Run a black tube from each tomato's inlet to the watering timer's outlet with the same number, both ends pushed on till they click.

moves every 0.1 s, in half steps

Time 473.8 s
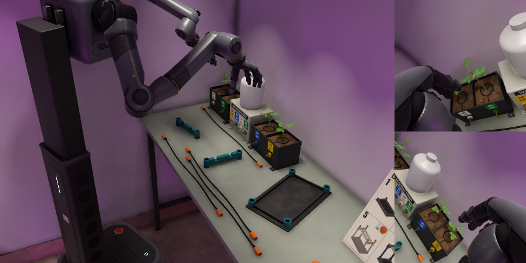C531 R539664607501600501571499570096t517487622i529606624m506607625r482607621e451648547 L506683710500600500429500430096t517513622i529394624m506393625r482393621e417590723

hold
B498500497
B493500488
B486500476
R496498493 B480501463
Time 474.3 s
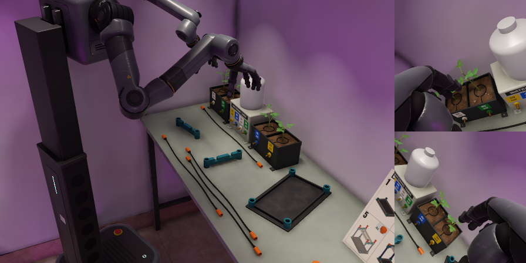C531 R536664599500600500574500567096t517487622i529606623m506607625r482607621e447648543 L508684702500600499426499433096t517513622i529394623m506393625r482393621e418590719

L495494489 B474501452
R495498489 L497494488 B468502444
B463502437
R495498496 B459503431
B457503427
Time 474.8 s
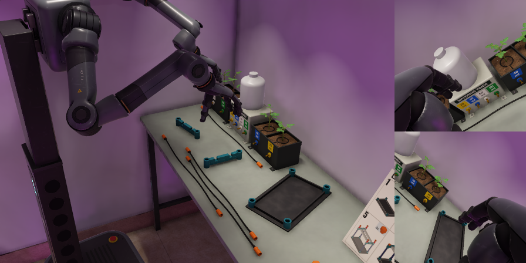C531 R510664550500600500588499548096t517487622i529606623m506607625r482607621e414648520 L508683658500600500412500452096t517513622i529394623m506393625r482393621e424591698

L496498500 B455503424
B454503423
B455503423
B457503425
B459503430
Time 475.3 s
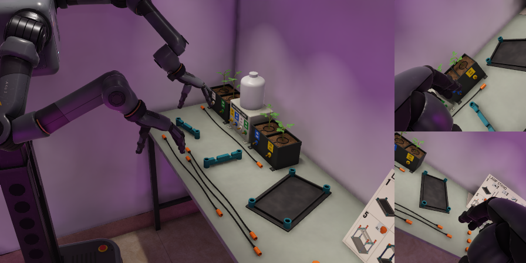C531 R464664502501600501598499521096t517487622i529606623m506607625r482607621e363648501 L493683605500600500402500479096t517513622i529394623m506393625r482393621e425591668

B462503436
B466502445
B472502454
L503502505 B478501464
R508500505 B484501474
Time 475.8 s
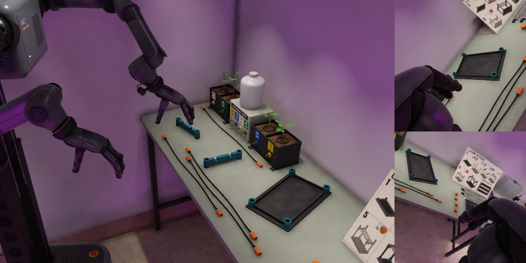C531 R428663479501600500600499503096t517487622i529606623m506607625r482607621e326648496 L475683576500600500400500497096t517513622i529394623m506393625r482393621e420591648

L508504505 B491501486
R508502505 L506504506 B499501494
R508502505 B508501494
B518501487
B528500477
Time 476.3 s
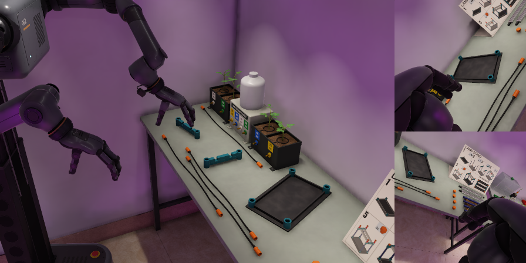C531 R429663478501600500600499500096t517487622i529606623m506607625r482607621e324648496 L478683573500600500400500500096t517513622i529394623m506393625r482393621e423590645

B537499468
R506504494 L506504494 B545499463
B552498461
B558498457
R503500501 B562497454
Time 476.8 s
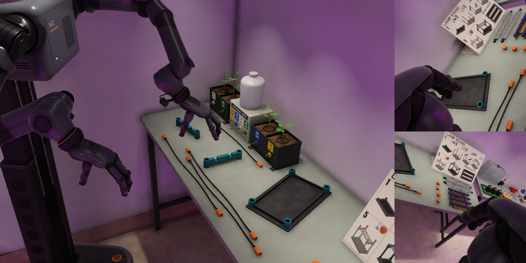C531 R439664463501600500599499486096t517487622i529606623m506607625r482607621e337648496 L501683551500600500401500513096t517513622i529394623m506393625r482393621e453591631

B564497454
L502500499 B565497453
B564497455
B560497457
B556497461
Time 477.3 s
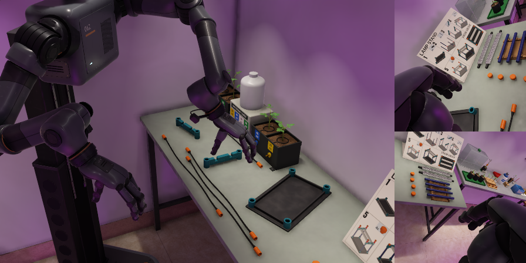C531 R450664443501600500595499470096t517487622i529606623m506607625r482607621e354648493 L525683519500600500405500530096t517513622i529394623m506393625r482393621e491590607

B550497466
B543498472
B534498479
B525499486
R496498505 L496496505 B515499492
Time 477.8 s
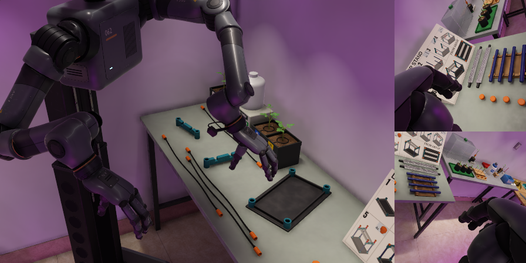C531 R455664431501600500592499462096t517487622i529606623m506607625r482607621e365648490 L537683500500600500408500538096t517513622i529394623m506393625r482393621e513591589

hold
hold
hold
hold
R502500499
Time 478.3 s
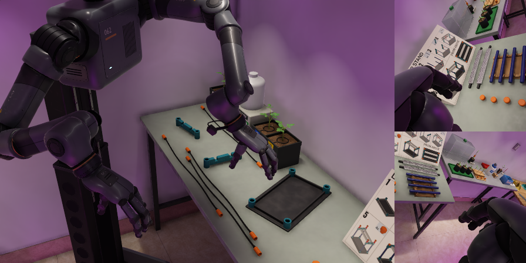C531 R454663432501600500592499461096t517487622i529606623m506607625r482607621e366648490 L536683501500600500408500538096t517513622i529394623m506393625r482393621e514590589

hold
hold
hold
hold
hold
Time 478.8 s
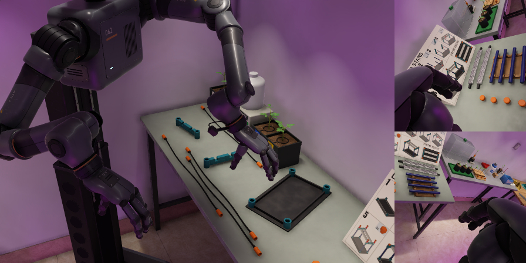C531 R455664432501600500592499461096t517487622i529606623m506607625r482607621e366648490 L537683501500600500408500538096t517513622i529394623m506393625r482393621e514590589

hold
L494504499498498504500
L483508496493494512500
L465512494486490523500
L449514490481484534500
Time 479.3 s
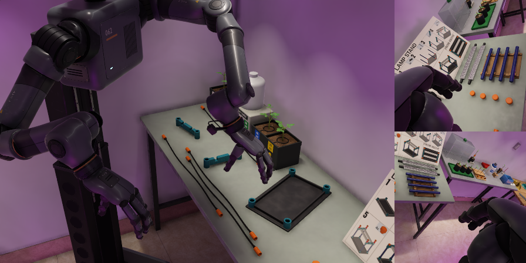C531 R455664432501600500592499461096t517487622i529606623m506607625r482607621e366648490 L531685499488599492406491533096t517513622i529394623m506393625r482393621e515592590

L435512487476476544500e509524521
L424506482468470554500e511526528
L417494475465462563500e512538537
L419478471461454573500e513546549
L427456469458446582500e511550555
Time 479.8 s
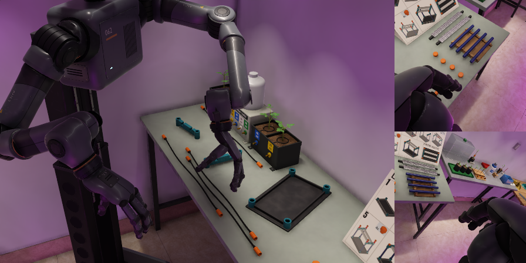C531 R455664432501600500592499461096t517487622i529606623m506607625r482607621e366648490 L509682492447570452417445511096t517513622i529394623m506393625r482393621e518601599

L445436471457438592500e509554561
L471418474457430599500e504558569
L505404482459424605500e497562573
L543398496460418612500e491564582
L582400516462414618500e484562586
